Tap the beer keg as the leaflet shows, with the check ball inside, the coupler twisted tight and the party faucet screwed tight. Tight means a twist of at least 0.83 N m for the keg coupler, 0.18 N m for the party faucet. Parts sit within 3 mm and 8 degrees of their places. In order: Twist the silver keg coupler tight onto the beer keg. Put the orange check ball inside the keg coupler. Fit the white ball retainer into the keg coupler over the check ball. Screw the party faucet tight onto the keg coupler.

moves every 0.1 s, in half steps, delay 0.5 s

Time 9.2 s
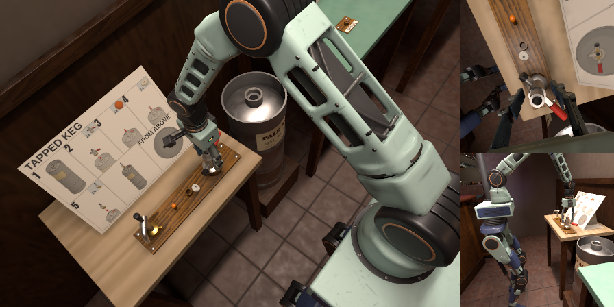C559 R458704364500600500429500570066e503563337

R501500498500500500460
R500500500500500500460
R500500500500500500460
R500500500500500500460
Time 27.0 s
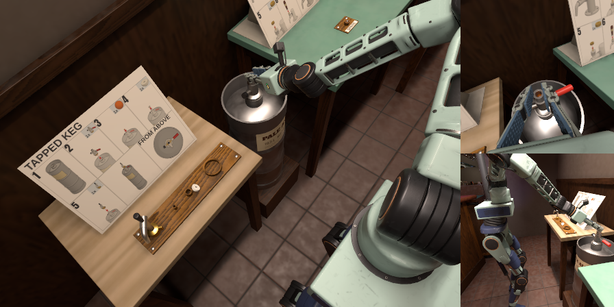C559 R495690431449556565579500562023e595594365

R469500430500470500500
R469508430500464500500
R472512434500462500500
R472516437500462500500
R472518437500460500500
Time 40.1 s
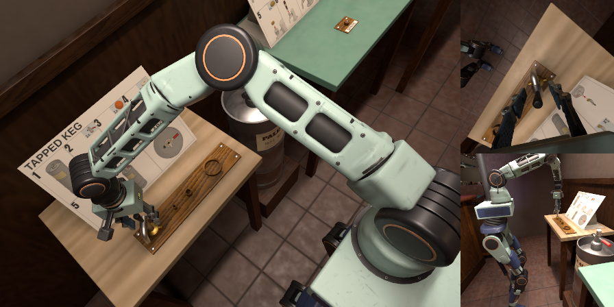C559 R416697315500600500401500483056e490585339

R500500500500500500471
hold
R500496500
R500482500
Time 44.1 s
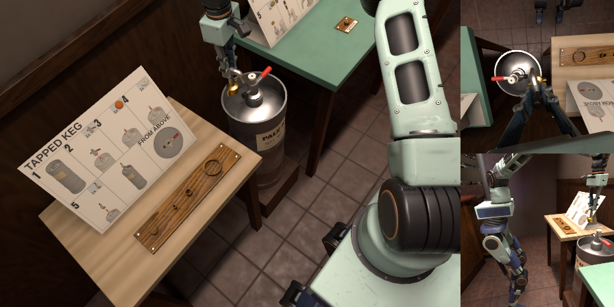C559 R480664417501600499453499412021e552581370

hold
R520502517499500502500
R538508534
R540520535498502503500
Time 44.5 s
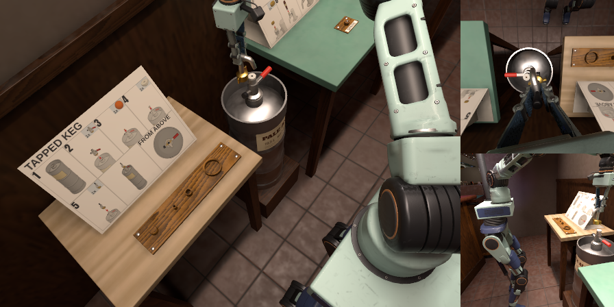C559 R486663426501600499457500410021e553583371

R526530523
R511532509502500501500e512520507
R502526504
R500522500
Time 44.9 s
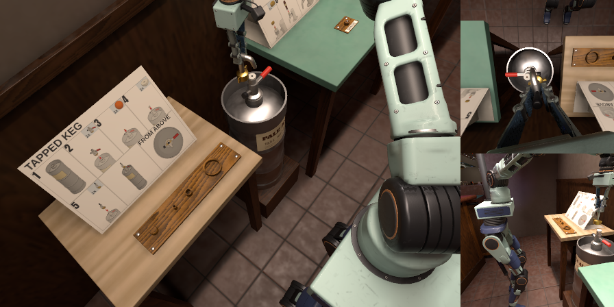C559 R487663427501600499457500410021e553583371

R500520500500502500500
R500512500500510500500
R502506501500524500500
R502506501500558500500
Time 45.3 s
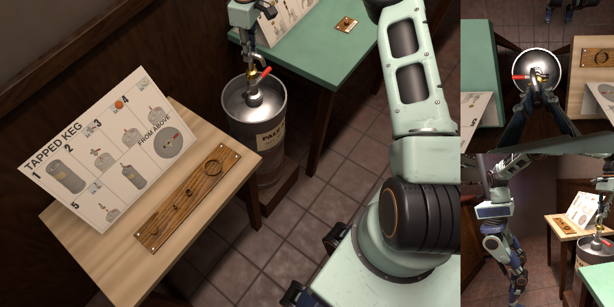C559 R494669433500600499456499410021e556588372

R502506501500592500500e494490499
R502506501498604499500
R502506501498610499500
R502506501498608499500e489488496
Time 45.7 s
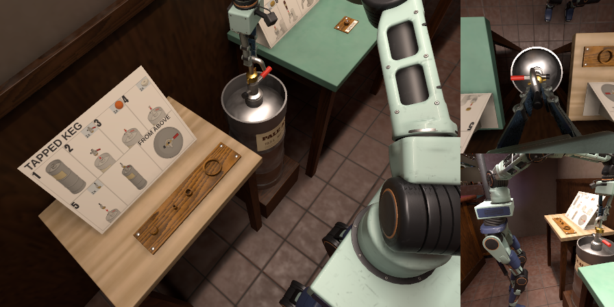C559 R493673433499600499453499412021e556589373

R502506501498610499500
R500506500498610499500
R500506500498608499500e486490496
R500506500498608499500
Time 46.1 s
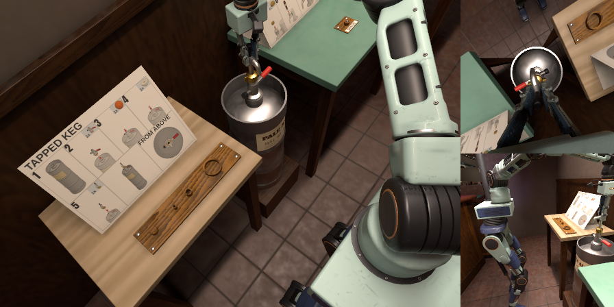C559 R494673433499600500412499452021e555587372

R502506501498610499500
R502506501497610501500e484490495
R502506501498608499500
R500506500498610499500e484490495
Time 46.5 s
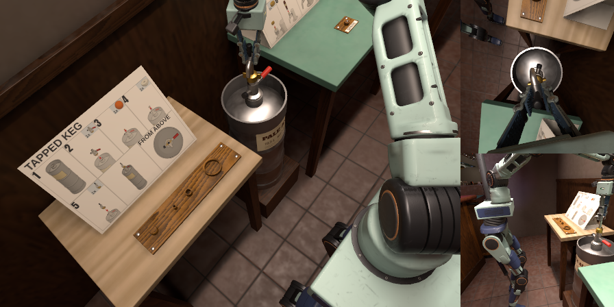C559 R494673433499600500405499532021e552583370

R500506500498608499500
R502506501498608499500
R502506501498602499500
R502506501498566499500e490498497
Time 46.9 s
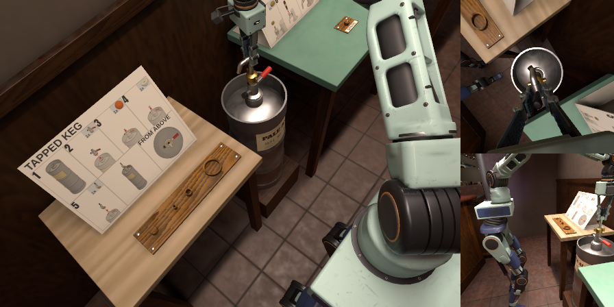C559 R494673433499600500457500590021e549580369

hold
hold
hold
R501506503500500500529
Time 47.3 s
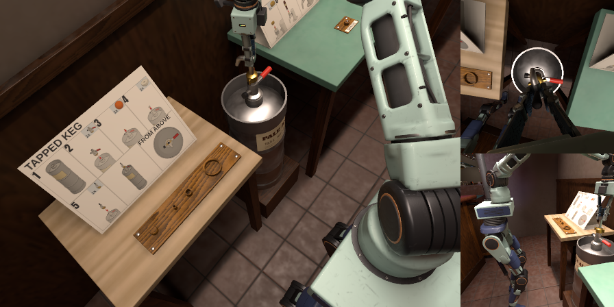C559 R494673432499600500536501593021e546576367

hold
R502506501
hold
hold
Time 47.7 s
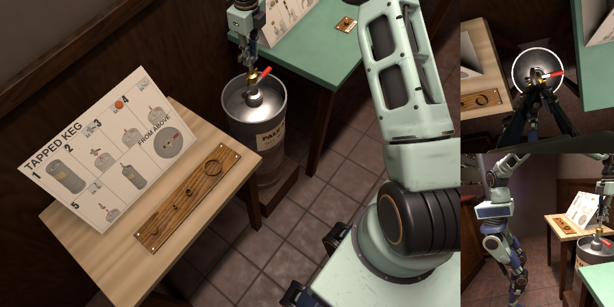C559 R493673432499600500561501579021e545576366

R500500500
R500500500500478500540
R500500500500436500540
R500500500500406500540e515514509
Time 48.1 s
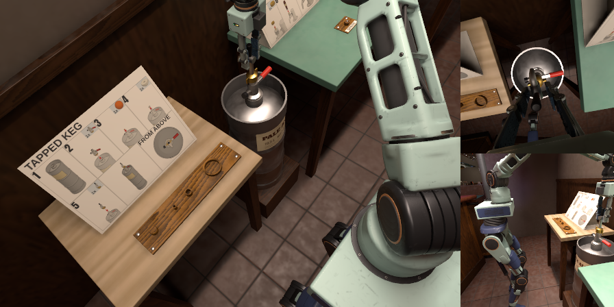C559 R494674433499600500561501579048e545576367

R499500502500398500540
R500500500502394501538
R500502500502396501500e518516509
R498500499500398500500
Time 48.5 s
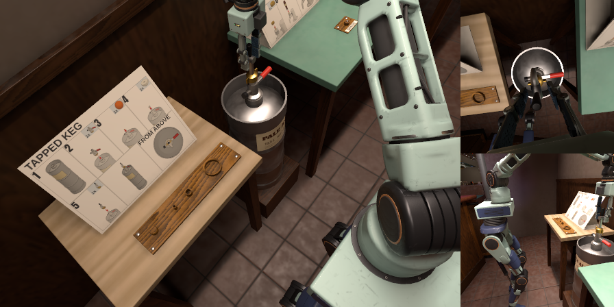C559 R494674433499600500550501587052e545576367

R500500500500398500500
R500500500502398501500e515514509
R500500500502396501500
R500500500500398500475e515518506
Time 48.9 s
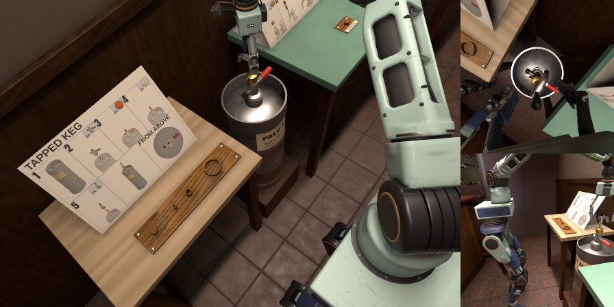C559 R494674433499600499475500597102e548579368

R498500499500396500500
R499500502502396501460
R500500500502396501460e511518509
R500500500501398498460
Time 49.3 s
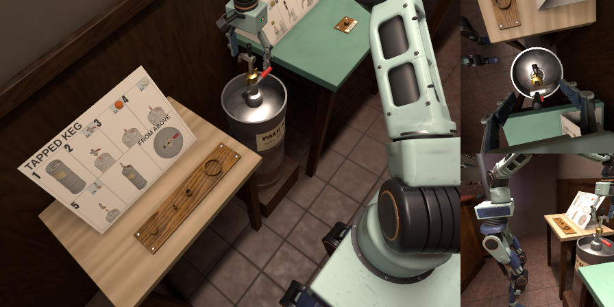C559 R494674433499600500414500551105e551582370

R500502500501398498466
R500500500500434500460
R500500500500498500460e504504500
R500500500500556500473e500498500
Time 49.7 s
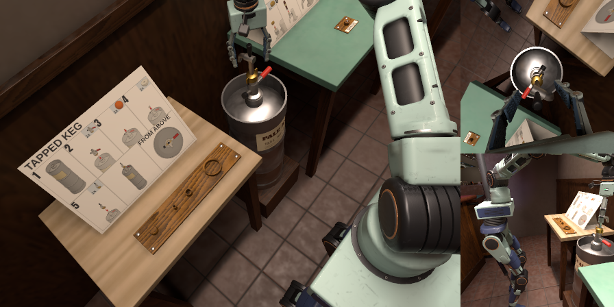C559 R494674433499600500403499475077e554585371

R502500501500592500500
R502500501500606500500
R500500500498608499500e488486493
R500500500497612501500
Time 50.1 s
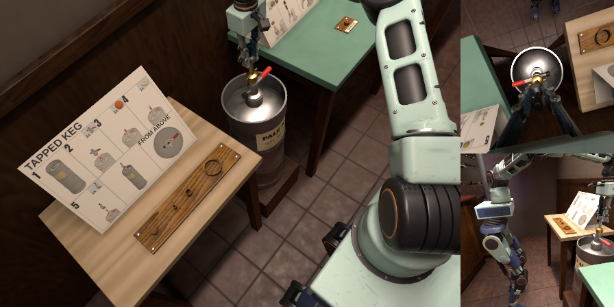C559 R493674433500600499432499427022e555588372

R500500500499612502500
R500500500500610500500e490486494
R500500500498610499500
R500500500498610499500
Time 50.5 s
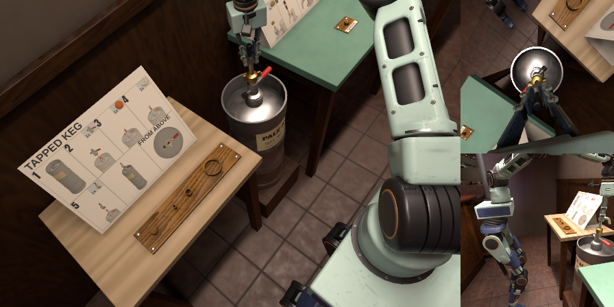C559 R494674433500600500401500485021e554586372

R500500500498612499500e484484493
R500500500498610499500
R500500500498610499500
R500500500498612499500e482488491
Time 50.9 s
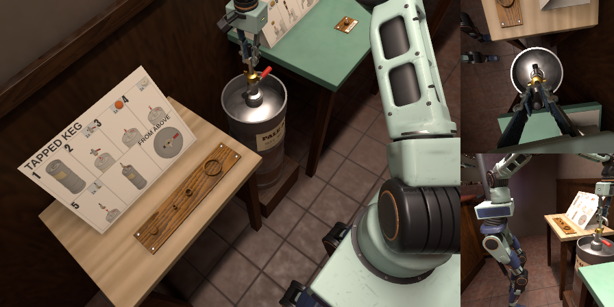C559 R494674433499600500423500564021e552583370

R499500502498608499500
R501500503498584499529
R501500503499542497500
hold
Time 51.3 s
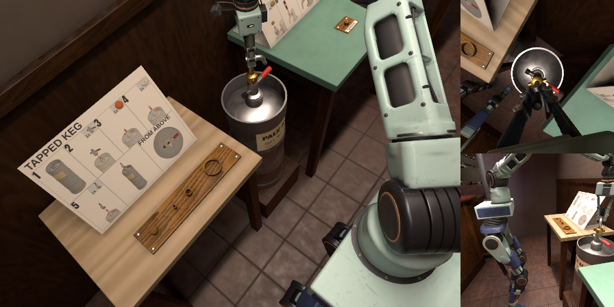C559 R494674433499600499496501600021e549579368

R499500497500500500500
hold
R500500500
R500500500500476500540e509506505
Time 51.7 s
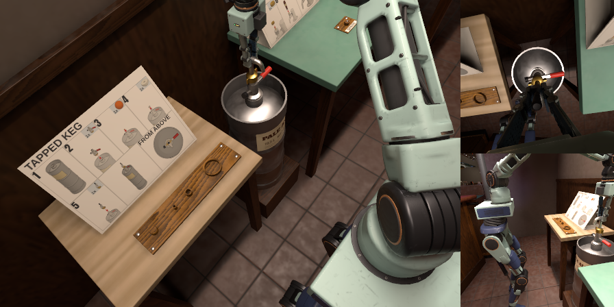C559 R494674433499600499560501580025e545576367

R500500500500434500540
R500500500500406500540
R500500500502398501540e521516512
R500500500502394501535
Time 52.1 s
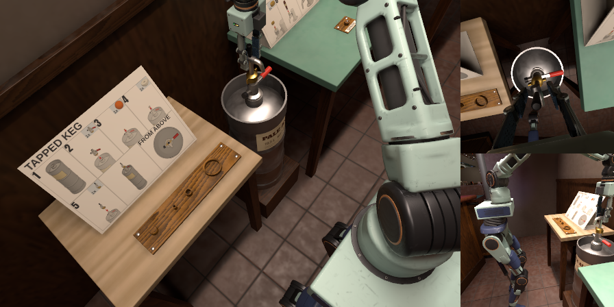C559 R494674433500600500562501579050e544576366

R502500501500396500500
R498500499500396500500
R500502500500396500500e516518507
R502500501502396501500
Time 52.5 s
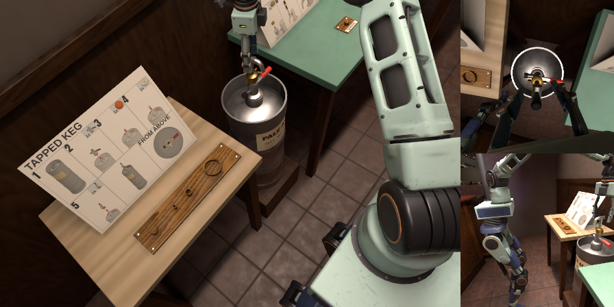C559 R493674433500600499515501599077e546577367

R499500502502396501500
R498500499500396500475e512518507
R498500499500396500500
R502500501500398500460e512518507
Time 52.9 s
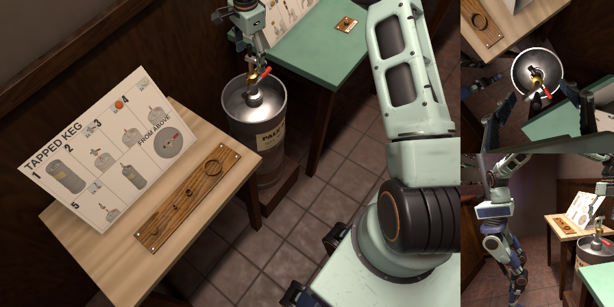C559 R493674433500600499441500581105e550580369

R500500500500398500463
R499500502502398501460
R500500500502396501470e511514504
R501500498500432500460
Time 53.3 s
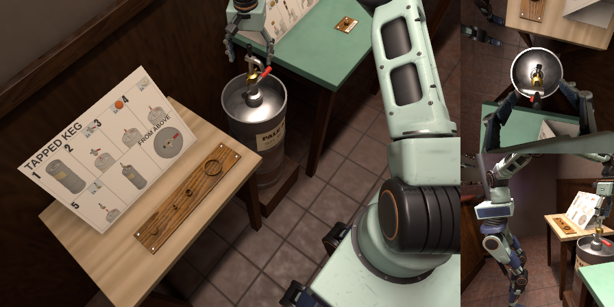C559 R493674433499600499401499514098e553584371

R500502500500500500463
R498500499500556500500e497492498
R501500503500592500500
R501500503498606499500e490486494
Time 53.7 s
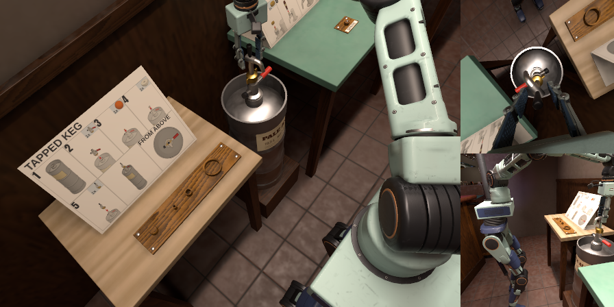C559 R494674433499600499420499440044e555587372

R502500501498608499500
R502500501498612499500e488484493
R502500501498612499500
R502500501498610499500e487486495
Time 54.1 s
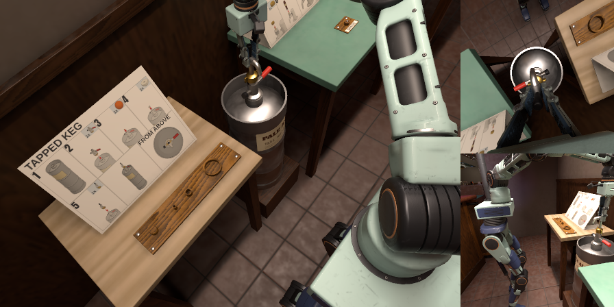C559 R494674432499600499415499448021e556588372

R502500501499610497500
R502500501499610497500e484486493
R502500501498612499500
R502500501498612499500
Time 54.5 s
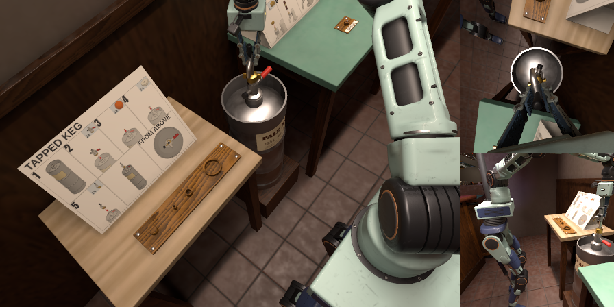C559 R494674432499600499404499527021e553584371

R502500501498612499500e482486491
R502500501498612499500
R502500501498610499500e481488493
R502500501499584497500
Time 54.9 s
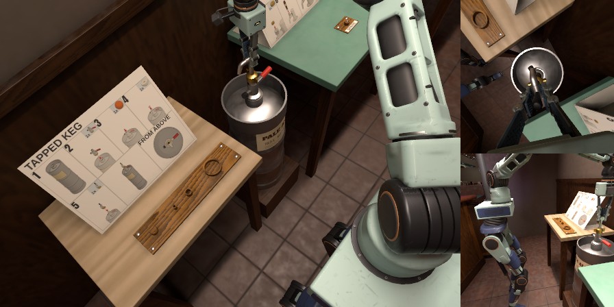C559 R493674432499600499455500589021e550581370

R502498501499540497500
hold
hold
R502498501500500500529
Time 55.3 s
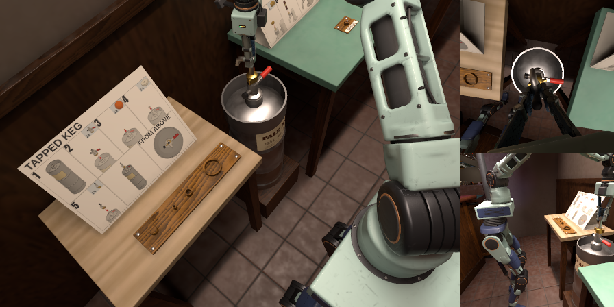C559 R493674433499600499537501593021e547578367

hold
hold
hold
hold
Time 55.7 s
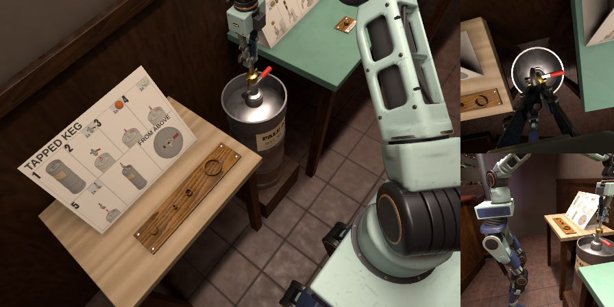C559 R493674433499600499562501579021e544576367

hold
R500502500500492500540
R500502500500456500540
R500500500500418500540e516512507
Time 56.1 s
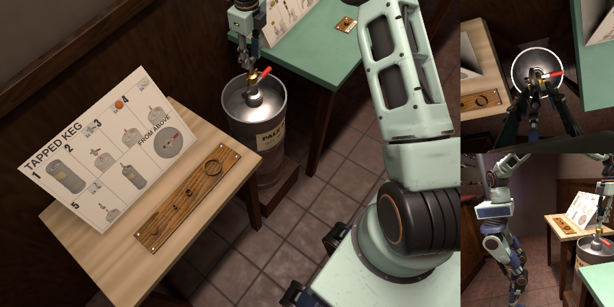C559 R494674433499600499562501578047e545576367

R500498500502400501540
R500500500502396501531
R498500499500396500500e518518509
R498500499500396500500
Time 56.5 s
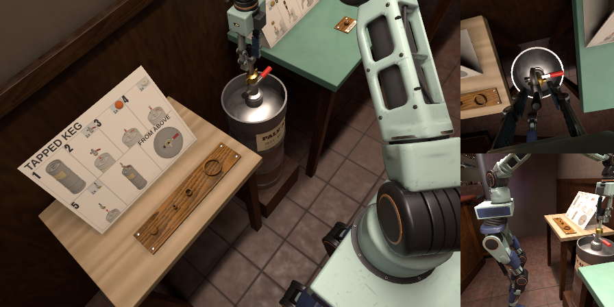C559 R494674433500600499556501583056e544576367

R502500501502398501500
R500500500502398501500e514514508
R498500499500398500500
R500502500500396500475e514520508
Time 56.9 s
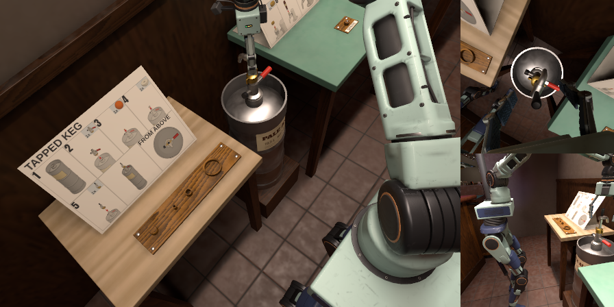C559 R494674433500600499485500599105e548578368

R500500500500396500500
R500500500502396501460
R500500500502396501464e514518508
R500500500500396500460
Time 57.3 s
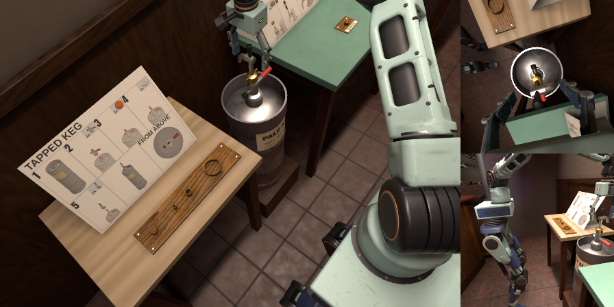C559 R493674433499600500419500559105e551582370

R499500502500398500472
R500500500503408499460e506512506
R500500500503464499463
R500502500500528500500
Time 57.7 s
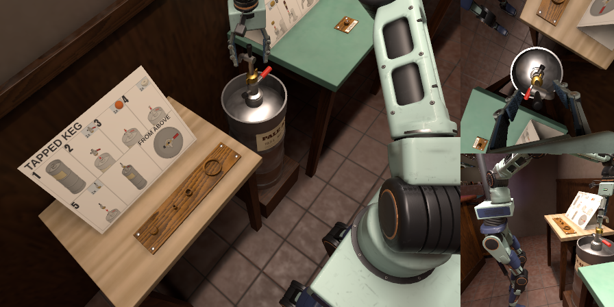C559 R494674433499600499401499485071e554585371

R502500501498576499500
R502500501498600499500e491488495
R502500501498610499500
R500500500500612500500
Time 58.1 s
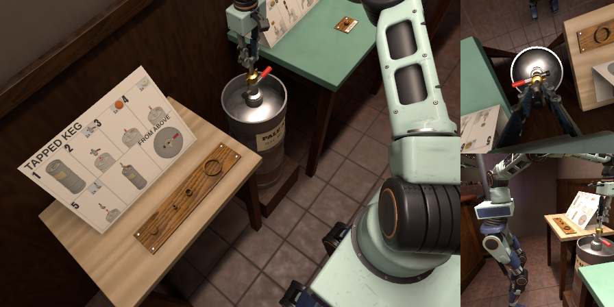C559 R494674433500600500433499426023e556589373

R500500500500610500500e491486495
R500500500498610499500
R502500501498612499500
R502500501498612499500e486484492
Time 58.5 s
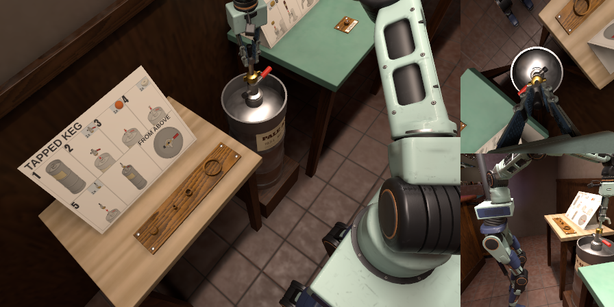C559 R494674433500600499403499475021e555587372

R500500500500608500500
R500500500498608499500
R500500500498610499500e484488493
R502500501498610499500
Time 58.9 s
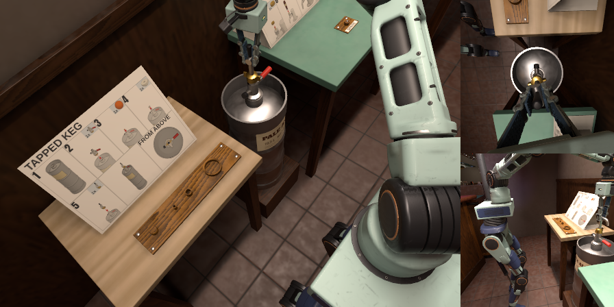C559 R494674433500600499417500556021e552583371

R502500501498610499500
R502500501498602499529e484488493
R502500501500562500500
R501500503501524498500
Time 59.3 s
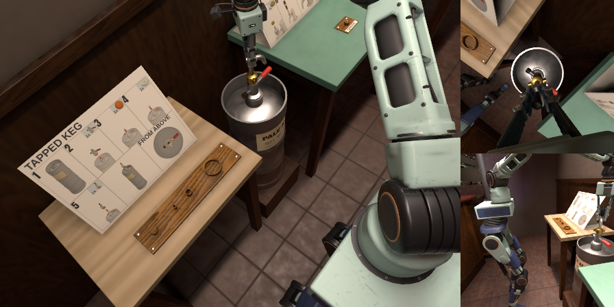C559 R494674433499600499485501599021e549579369

R498500499
hold
hold
R500500500500492500540
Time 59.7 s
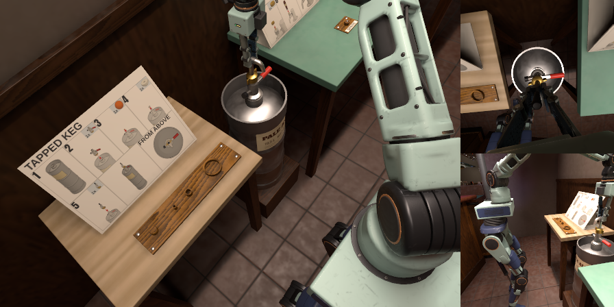C559 R494674433499600499558501581024e545577367

R500500500500456500540
R500500500500416500540e516514507
R500500500500398500540
R500500500500398500528
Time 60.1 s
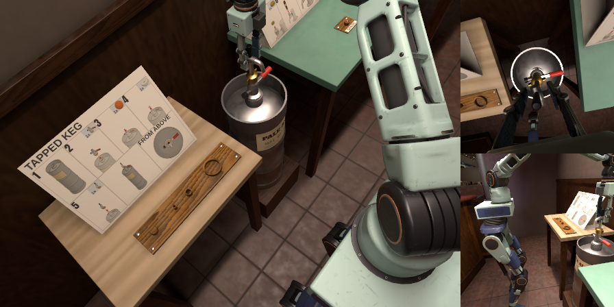C559 R494674433500600500562500579050e545576367

R500500500500398500500e517516510
R500500500500398500500
R500500500500398500500
R498500499502396501500e515516509
